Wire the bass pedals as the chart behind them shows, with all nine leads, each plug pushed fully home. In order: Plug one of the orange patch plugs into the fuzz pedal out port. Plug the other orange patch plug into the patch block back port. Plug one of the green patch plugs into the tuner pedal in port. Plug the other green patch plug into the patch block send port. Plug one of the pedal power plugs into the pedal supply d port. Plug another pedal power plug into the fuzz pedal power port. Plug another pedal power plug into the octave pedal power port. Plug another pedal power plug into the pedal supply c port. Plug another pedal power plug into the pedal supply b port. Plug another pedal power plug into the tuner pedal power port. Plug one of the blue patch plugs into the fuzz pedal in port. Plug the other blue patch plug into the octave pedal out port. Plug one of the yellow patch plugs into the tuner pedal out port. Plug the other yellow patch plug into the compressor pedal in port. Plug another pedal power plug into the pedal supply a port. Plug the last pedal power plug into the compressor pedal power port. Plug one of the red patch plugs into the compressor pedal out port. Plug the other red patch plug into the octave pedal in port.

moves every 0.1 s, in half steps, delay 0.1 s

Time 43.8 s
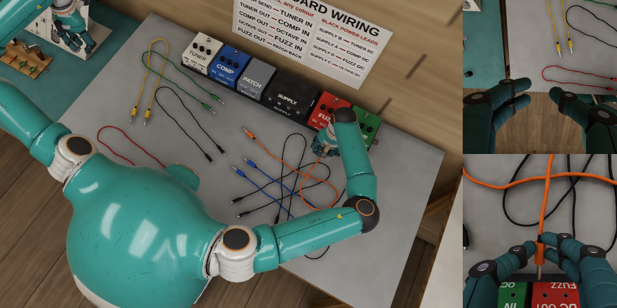C566 R591800390500600500409500542006t500488645i512510646m488512647e589731316 L402726435500600500587500451021t500520646i512482646m488482646e349702396

R515504542500498500500
R512500525
R507500512
hold
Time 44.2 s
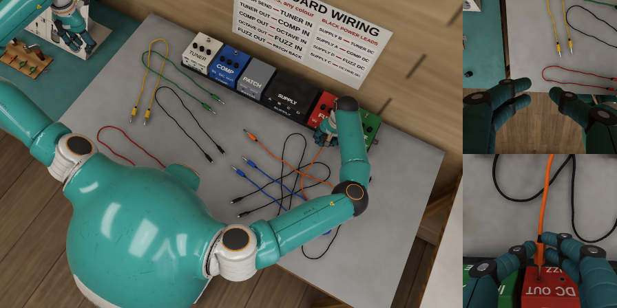C566 R594802399499600500409500541006t500488645i512510646m488512647e585734325 L402726435500600500587500451021t500520646i512482646m488482646e349702396

hold
hold
R505500509
R510500517
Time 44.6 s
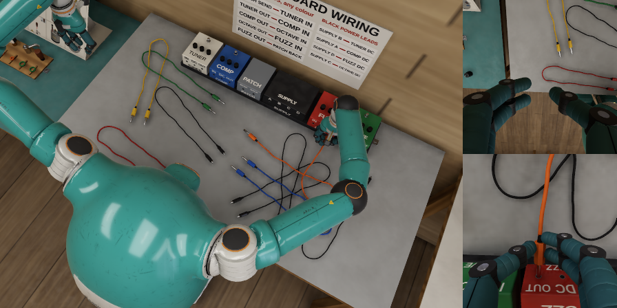C566 R594801400500600500409500540006t500488645i512510646m488512647e585734326 L402726435500600500587500451021t500520646i512482646m488482646e349702396

R512500521
R513500523
R511500524
R513500523
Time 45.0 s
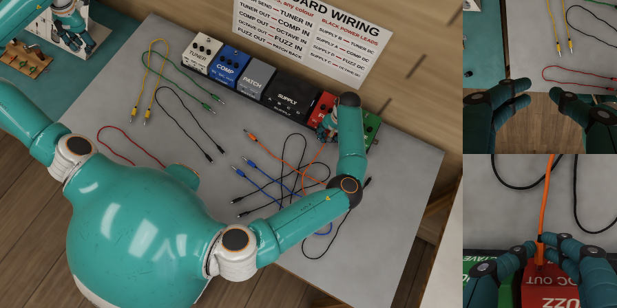C566 R596802403499600499409500540006t500488645i512510646m488512647e582734330 L402726435500600500587500451021t500520646i512482646m488482646e349702396

R512500521
R509500516
hold
R504500507
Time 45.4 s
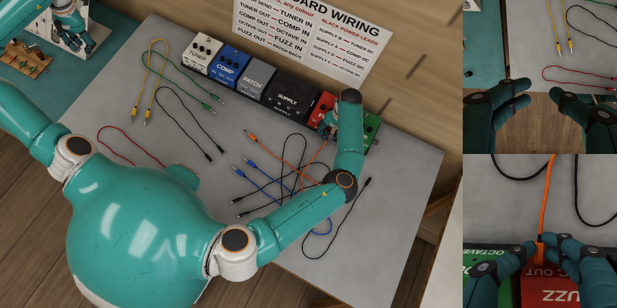C566 R598802405499600499409500540006t500488645i512510646m488512647e580735334 L402726435500600500587500451021t500520646i512482646m488482646e349702396

R502500503
R499500498
hold
hold
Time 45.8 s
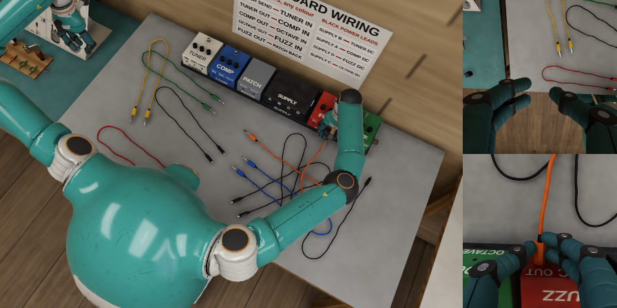C566 R598802405500600500409500540006t500488645i512510646m488512647e581735333 L402726435500600500587500451021t500520646i512482646m488482646e349702396

hold
Rt500519491i500486493
Rt500513494i500491496m500489495
Rt500501498i500501499m500499498
Rt500493500i500508500m500506499
Rt500492501i500509501m500507500
Rt500492501i500509500m500507500
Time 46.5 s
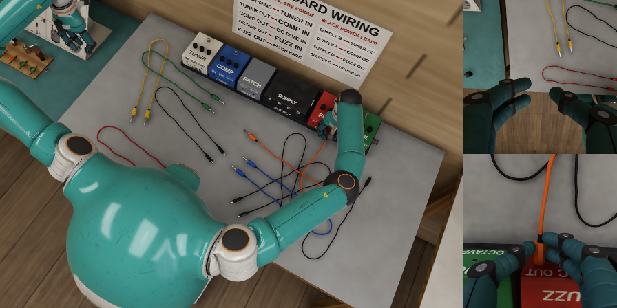C566 R598802405500600500409500540010t500486644i512512646m488514646e581735332 L402726435500600500587500451021t500520646i512482646m488482646e349702396

Rt500497501i500504501m500503501
Ri500501500
Rt500501500
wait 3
R499498498
R499482498e503484498
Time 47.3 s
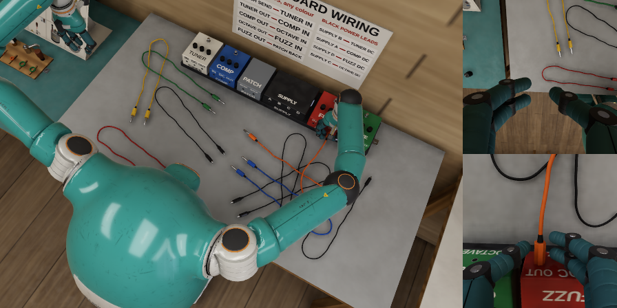C566 R598802405500600500409500540022t500480646i512519647m488519647e581735332 L402726435500600500587500451021t500520646i512482646m488482646e349702396

R495464498500498500500e504474495
R469454499500486500500
R440460499500474500500
R416476502500464500500
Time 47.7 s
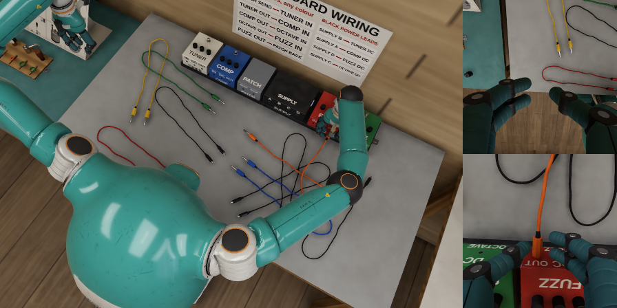C566 R595795404500600500407500537022t500480646i512519647m488519647e582730331 L402726435500600500587500451021t500520646i512482646m488482646e348702396

R403490504498456501500
R399500504498454501500
R397500505501454502500
R399500504501454502500e489496518
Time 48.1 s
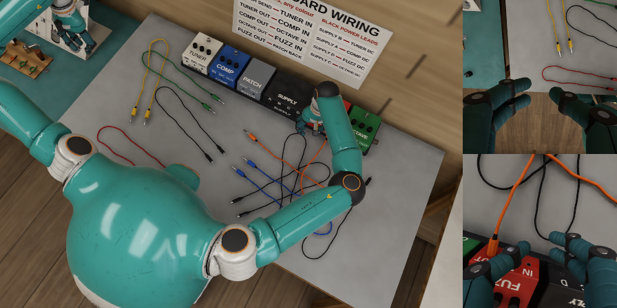C566 R575792405500600500400500507022t500480646i512519647m488519647e582729331 L402726435500600500587500451021t500520646i512482646m488482646e349702396

R399500504498452501500e484494525
R399500504498454501500
R398502502500454500500
R403500504501456502500
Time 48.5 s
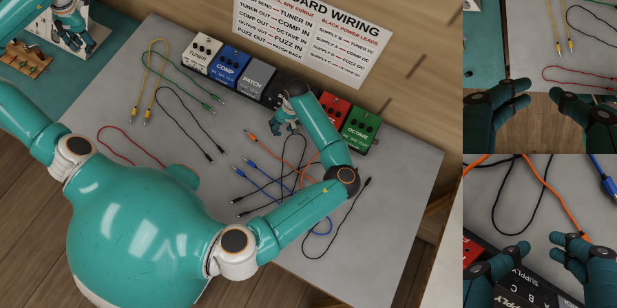C566 R553792405500600499404500472022t500480646i512519647m488519647e579729336 L402726435500600500587500451021t500520646i512482646m488482646e349702396

R410500503501458502500
R429500504500468500500
R453500501500478500500
R475500500
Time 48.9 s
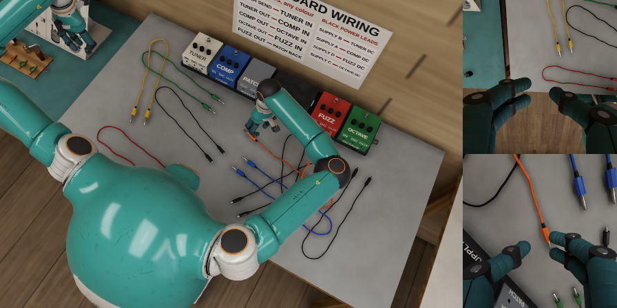C566 R535792406500600500416500446022t500480646i512519647m488519647e574730342 L402726435500600500587500451021t500520646i512482646m488482646e349702396

R493500499498496501500
hold
hold
R503516501500494500500
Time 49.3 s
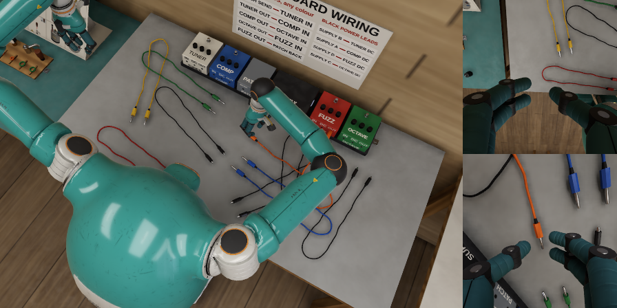C566 R532792406500600499419500441022t500480646i512519647m488519647e573730344 L402726435500600500587500451021t500520646i512482646m488482646e349702396

R504534503502484499500
R506556503502478499500
R506568503501476502500e497528499
R504568503500484500500
